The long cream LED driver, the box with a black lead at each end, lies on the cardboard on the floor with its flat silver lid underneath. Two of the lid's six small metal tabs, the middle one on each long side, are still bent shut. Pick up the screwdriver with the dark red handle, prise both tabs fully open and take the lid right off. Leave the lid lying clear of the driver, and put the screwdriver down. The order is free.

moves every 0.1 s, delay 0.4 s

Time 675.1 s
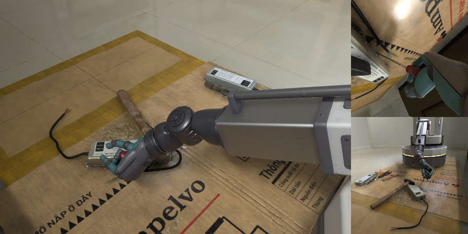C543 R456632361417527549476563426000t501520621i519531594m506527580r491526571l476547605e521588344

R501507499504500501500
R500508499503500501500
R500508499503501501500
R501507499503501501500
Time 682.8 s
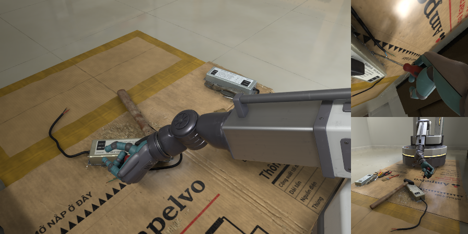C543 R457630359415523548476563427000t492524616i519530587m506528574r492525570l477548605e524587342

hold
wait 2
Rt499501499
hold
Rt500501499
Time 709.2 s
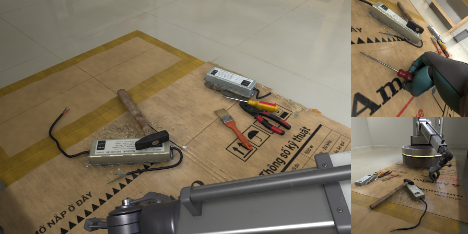C543 R483652327500600498527502596009t515527622i521551618m505551620r488551618l475551605e501591298

Rt499497501
Rt499497502
Rt499496502i500499500
Ri500498500
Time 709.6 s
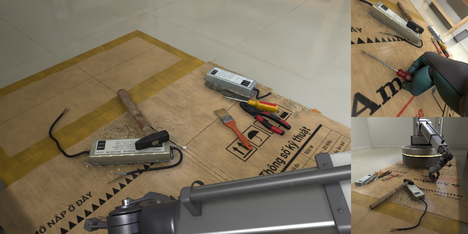C543 R483652327500600498527502596011t515527623i521554620m505551620r488551618l474554607e501591298

Rt500499500
Rt501502499
Rt501505497
Rt502507496
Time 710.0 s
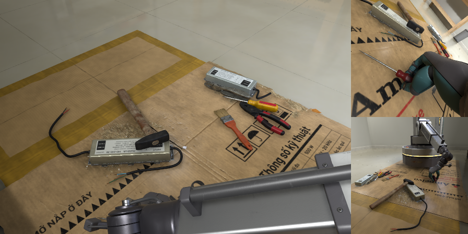C543 R483652327500600498527502596016t514522625i521554619m505551620r488551618l474554607e501591298

R500502500t502508495i501499499
R500504500t502508495i501501499
R500505500t501507497i501502499
R500504500t500504500i499501499
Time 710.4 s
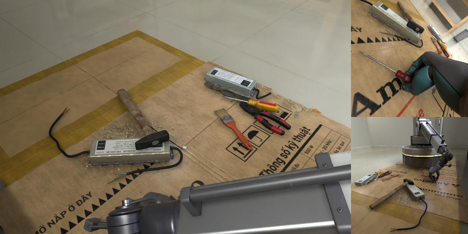C543 R483652327500600498527502596014t514524623i521553620m505551620r488551618l474554607e501591298

Rt500505501i498500500
Rt500508501i499499501l501499500
Rt500508501i499495500l502497499
Rt499505501i500492498l502495499
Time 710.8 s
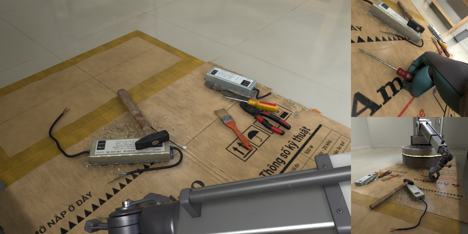C543 R483654327500600498527502596007t516531619i522555619m505551620r488551618l474554607e501592298

Rt498498502i500491498
R500500500t496491502i500489497
Rt495486501i500489496l500499500
R500501500t495485500i500494497l499502501
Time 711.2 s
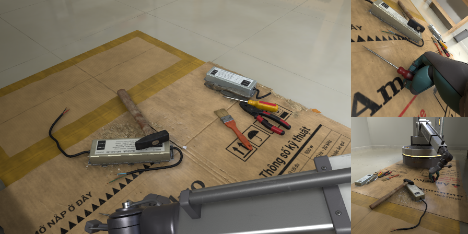C543 R483654327500600498527502596005t516534622i521556620m505551620r488551618l474553607e501592298

Rt501500498i500507501l499504501
Rt506516495i499508502
Rt508522494i498508501
Rt508523493i498502501m500506502r499507502l499506501
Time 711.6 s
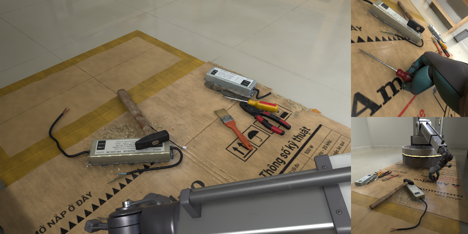C543 R483653327500600498527502596014t512520624i522547618m505551620r488551618l475551606e501592298

Rt505519495i499508503m500509501r499509501l501507501
Rt501511499i500504502m501509500r499510501l501507501
Rt497505501i502504501m500510500r500509500l500507500
Rt493499502i504502501m500506501l499507500
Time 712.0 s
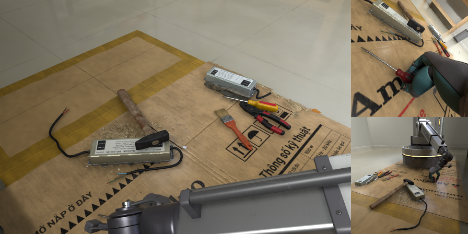C543 R483653327500600498527502596011t517530620i520557620m504552621r488552618l473555607e501592298

Rt490490502i504501500m499503501l498506500
Rt489481502i503498500l499504500
Rt492474501i500496500m500499500
Rt499476500i498497500
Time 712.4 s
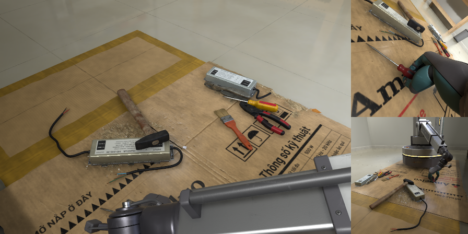C543 R483653327500600498527502596013t518537621i521567623m505564622r488564619l474564608e501592298

Rt506498500i497499500
Rt508512500
Rt506517499
Rt504514498
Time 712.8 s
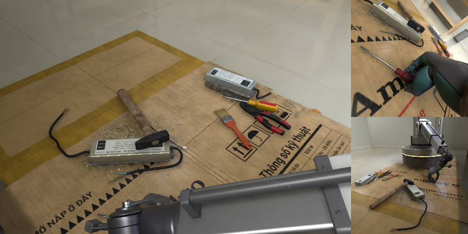C543 R483653327500600498527502596034t506516623i524565623m504565622r488566619l472569608e501591298

Rt502507499
Rt501495500i500508501m499507501r500506500l500508499
Rt500484500m499512500r500513500l500512498
Ri500508500m500512500r500514500l500512498
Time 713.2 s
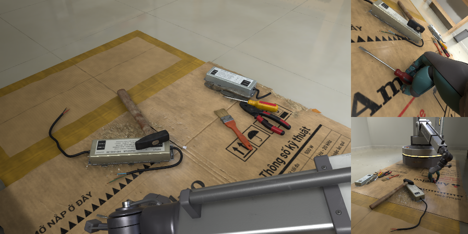C543 R483653327500600498527502596026t514524623i521565623m505565622r488566619l472569608e501591298

Rt500490500i500508500m500507500r500509500
Rt500497500i500508500
Ri500508499
Ri500506500
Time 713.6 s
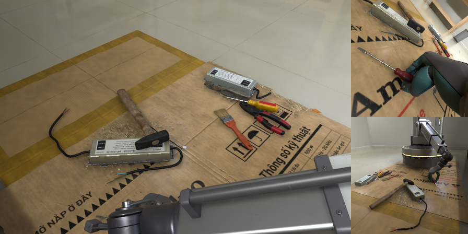C543 R483653327500600498527502596039t515518622i521572624m504573623r488574619l472578607e501591298

Ri500501500
Ri500496500
Ri500499500
hold
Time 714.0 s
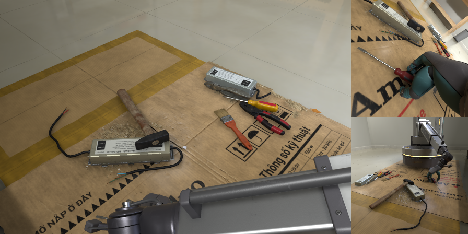C543 R483653327500600498527502596052t515513622i521581624m504578623r488580619l472582606e501591298

Ri500499500
hold
hold
hold
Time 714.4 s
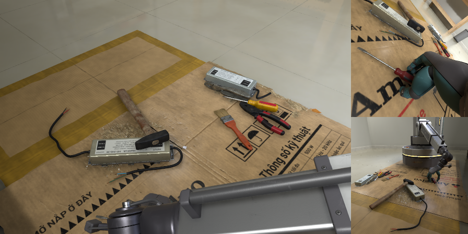C543 R483653327500600498527502596052t515513622i521581624m504578623r488580619l472582606e501591298

Ri500499499
hold
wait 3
R500492500
R500484500
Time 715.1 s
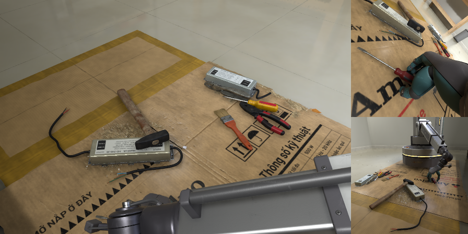C543 R483653327500600498527502596050t515513622i521578623m504578623r488580619l472582606e501591298

R500478501
R500477501
R500475501
R500476500
R500480500
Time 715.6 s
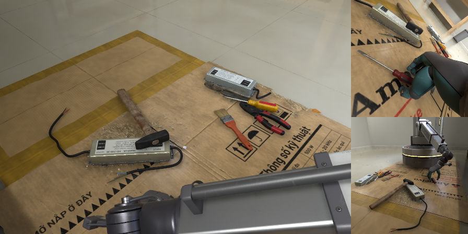C543 R482648327500600498527502596050t515513622i521578623m504578623r488580619l472582606e501587298

R500484500
hold
R500497500
hold
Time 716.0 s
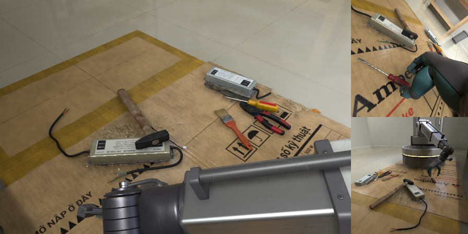C543 R483638327500600498527502596050t515513622i521578623m504578623r488580619l472582606e502578298

hold
hold
hold
hold
hold
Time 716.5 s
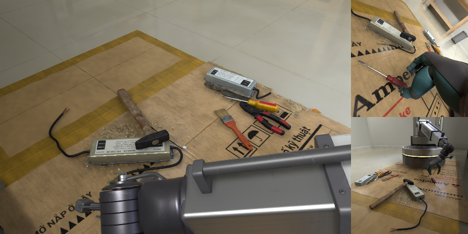C543 R483636327500600498527502596050t515513622i521578623m504578623r488580619l472582606e502576298

hold
R500494508
R500487515
R499481523
R499478528
R498478533501503500500
R498481535501507500500
R496486538501512501500
R496492540501515501500
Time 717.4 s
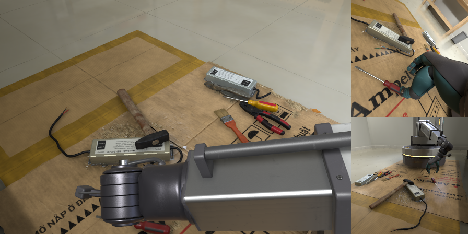C543 R482630334500600498527502596050t515513622i521578623m504578623r488580619l472582606e502570305

R495495540501517501500
R495496540502518501500
R494496539502519501500
R494496539502518502500
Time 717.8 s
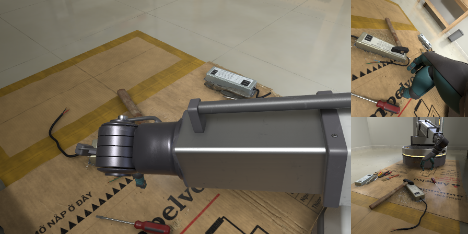C543 R481623349499600499539501592050t515513622i521578623m504578623r488580619l472582606e497566319

R495496540501518502500
R495497540501518501500
R496500538501517501500
R497505536501514501500
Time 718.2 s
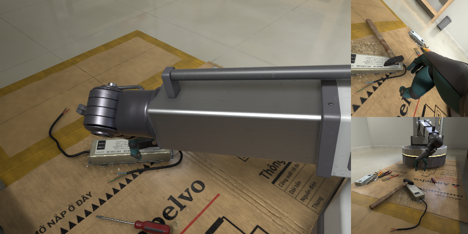C543 R479621366498600501562501579050t515513622i521578623m504578623r488580619l472582606e488565335

R500512528501509501500
R502519520501505500500
R503520513
R502517509
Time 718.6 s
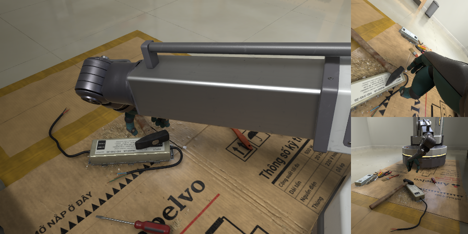C543 R477621382496600503579501561050t515513622i521578623m504578623r488580619l472582606e481565352

R501509505
hold
hold
R501500500
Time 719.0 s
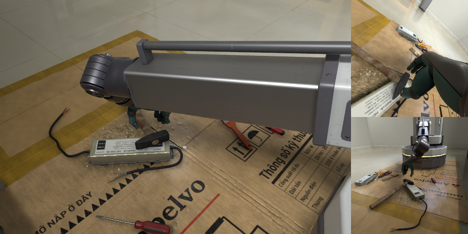C543 R478628390496600504583501556050t515513622i521578623m504578623r488580619l472582606e480572358

Rt500507500i500506500m500509500r500508500l500507498
Ri500505501m500513500r500510501l501511496
Rm500511500r499519498l500509497
Ri500504500r498519497l498507497
Ri500507499r498519496l496506497
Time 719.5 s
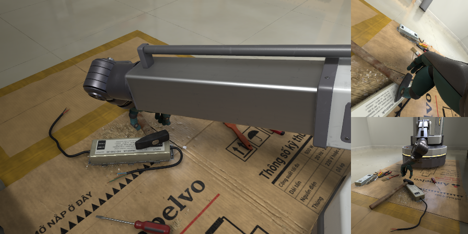C543 R478629391496600504583501556050t515513622i521578623m504578623r488580619l472582606e481573359

Rr498518494l497506497
Rr498518492l498506497
Rr498517491l498506497
Rr498517489l498506496
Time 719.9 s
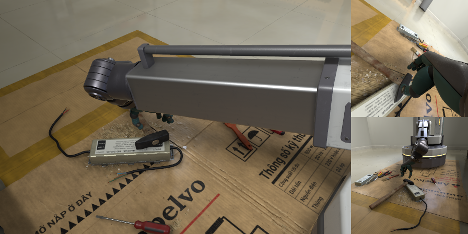C543 R478629391496600504583501556053t515519622i521584623m504590623r486601617l471594602e481573359

Rr499516488l498505496
Rr499514487l498505496
Rt500501500r499510490l498505496
Rl498506495
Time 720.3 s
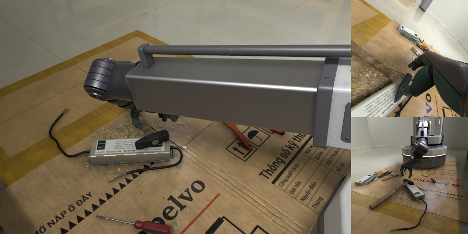C543 R478629391496600504583501556056t515519622i521590623m504590623r484623608l468601599e481573359

Rl497509492
Rl497509492
Rl498508492
Rl498506493
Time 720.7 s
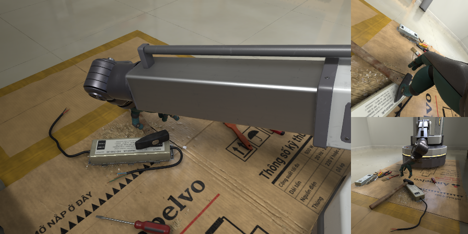C543 R478629391496600504583501556055t515520622i521590623m504590623r483640594l466608594e481573359

hold
hold
hold
R495506503499501499500
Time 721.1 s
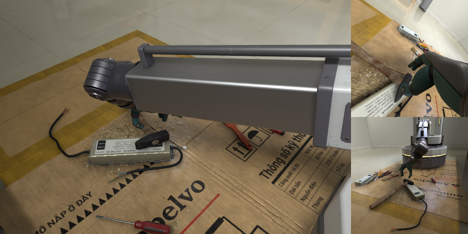C543 R478629391496600504583501556054t515521622i521590623m504590623r482641593l463618584e481573359

R491513505498502499500
R488516506497503499500
R489516506497503499500
R491516505498502499500
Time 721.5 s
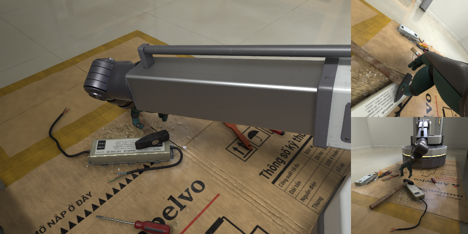C543 R478630391497600504583500555054t515521622i521590623m504590623r482641593l461621581e480574359

R494515504499502499500
R497513502
R499511501
R500510500
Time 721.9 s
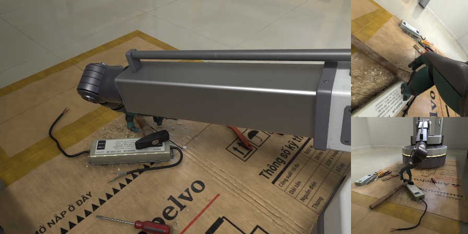C543 R473637393499600500585501552055t515520622i521590623m504590623r482641593l461621581e474580364

R500510500
hold
R500502500
hold
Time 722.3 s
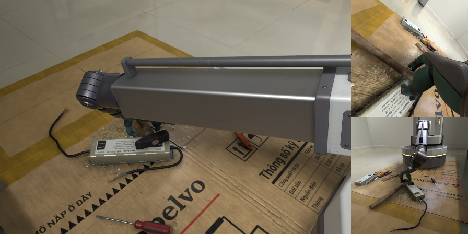C543 R473642394499600500586500551055t515520622i521590623m504590623r482641593l461621581e472584365

hold
Rt500502500i500491501m500485500
Rt500520498i501486501m499490502
Rt504536491i501487501m499492503
Rt506539486i500502500m500502499
Rt508537478i499502499m501492498
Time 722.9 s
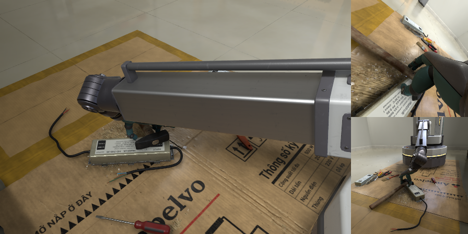C543 R473644394499600500586501551054t515520622i521590623m504590623r482641593l461621581e472586365

Rt508535474i499485500m500487500
Rt507532472i499479500m500488502
Rt505532470
R500500500
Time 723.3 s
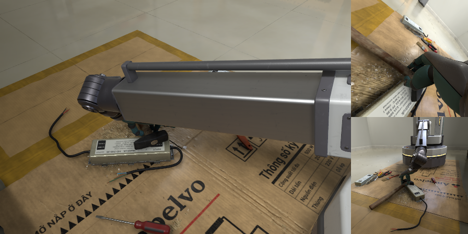C543 R472644394499600500586501551022t518548617i522585623m503584625r482641593l461621581e472586365

Rt503532469
Rt502531470
Ri499476500
hold
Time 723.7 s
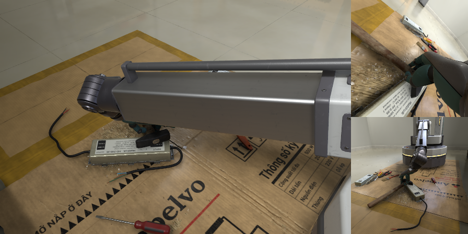C543 R473644394499600500586500551019t521555615i522590623m502587627r482641593l461621581e472586365

hold
hold
hold
hold
R501495499
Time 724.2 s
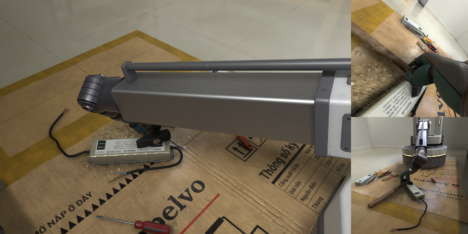C543 R473644394499600500586500551019t520555615i522590623m502587627r482641593l461621581e472586365

R501490498
R501486498
R501484498
R501483497
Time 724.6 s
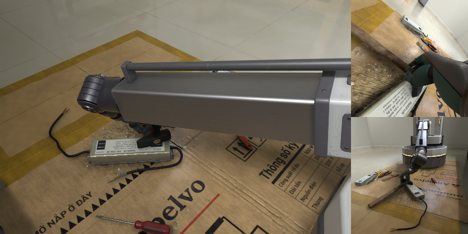C543 R473643394499600500586500551019t520555615i522590623m502588627r482641593l461621581e472585365

R502484497
R502485498
R501487498
R500491499t508528472
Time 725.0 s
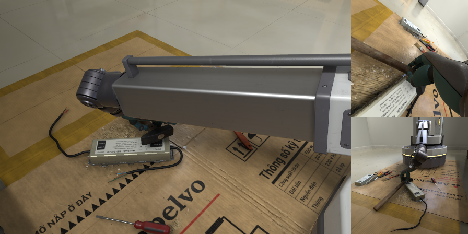C543 R473638393499600500586501551019t516556614i523590623m502591627r482641593l461621581e473580364

hold
R500502500
hold
Rt503514482
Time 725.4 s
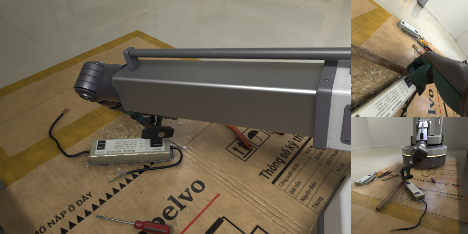C543 R474633392499600500586501551000t518571603i522580624m503577627r482641593l461621581e474576363

Rt504514483
hold
Rt501513484
Rt500511485
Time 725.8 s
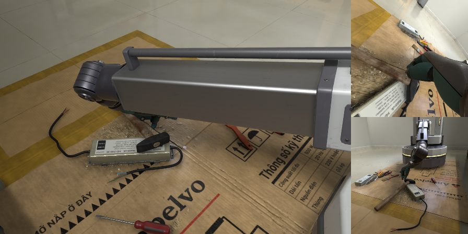C543 R474633392499600500586501551000t525571603i524582623m503574626r482641593l461621581e473577363

Rt499508488
Rt500505492
Rt501503495
Rt512488508
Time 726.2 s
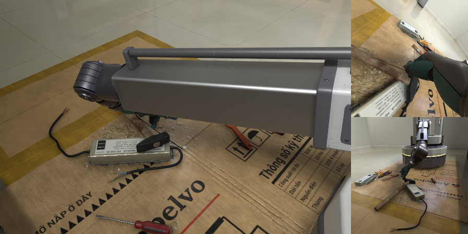C543 R474634392499600500586501551000t535579593i521571623m503574626r482641593l461621581e473577363

Rt518481515
Rt519478516
Rt515477513
Rt514473510
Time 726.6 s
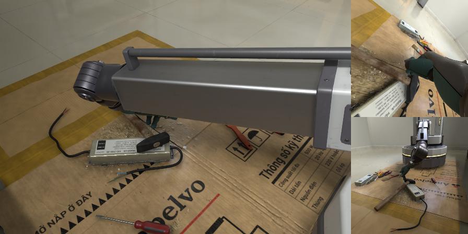C543 R474634392499600500586501551000t538581588i521566623m503574626r482641593l461621581e473577363

Rt511476507
Rt507479504
Rt504483502
Rt502484501
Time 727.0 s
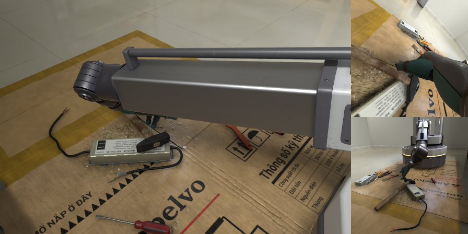C543 R474633392499600500586501551002t560553607i521566623m503574626r482641593l462621581e473577363

Rt501483500
Rt500483500
Rt497486500
Rt481489506
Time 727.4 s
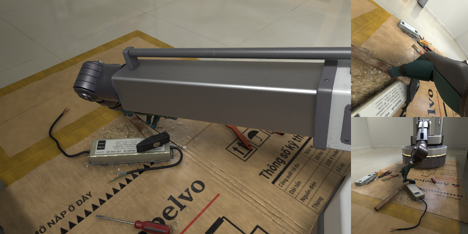C543 R474634392499600500586501551026t568529611i521566623m503574626r482641593l461621581e473577363

Rt476494508i500512500m501508498
Rt477497507i500513500
Rt478500505i500514500m501508498
Rt478501503m500503498
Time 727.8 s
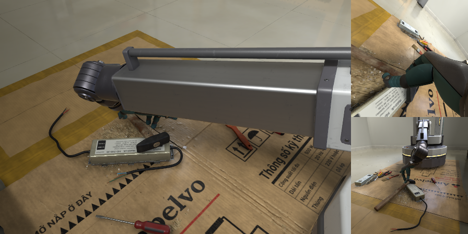C543 R474634392499600500586501551044t563511613i521566623m503574626r482641593l461621581e473577363

Rt477501502
Rt482501500
Rt490501500
hold
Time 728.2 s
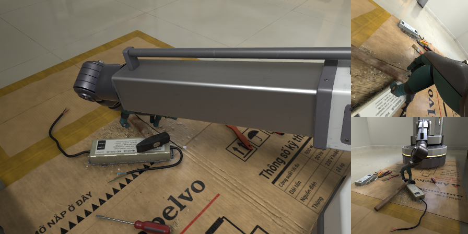C543 R474633392499600500586501551058t533509622i521581623m504582624r482641593l461621581e473577363

hold
hold
hold
hold
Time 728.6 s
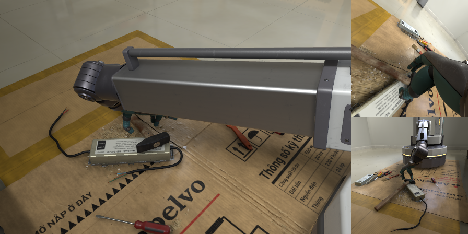C543 R474633392499600500586501551057t515510622i521582623m504582623r482641593l461621581e473577363

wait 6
R502506502502498502500
R504513503504496503500
R504515503504496503500
R502514502503498502500
R501512501
R500511500
R500510500
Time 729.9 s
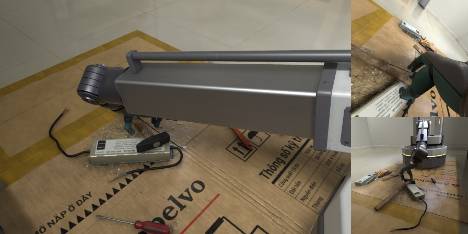C543 R475637393497600504584501554057t515510622i521582623m504582623r482641593l461621581e477580361

R500510500
R500506500
hold
Rt500503500
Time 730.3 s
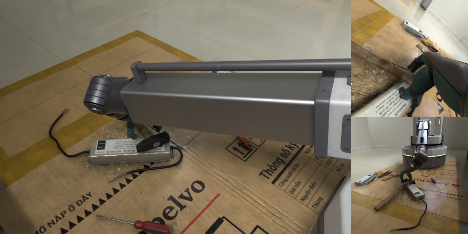C543 R475642393495600506583501555057t515510622i521582623m504582623r482641593l461621581e477585361

hold
Rt499503500
Rt499496500i500493500m500493500
Rt499494500i501492501m499491502
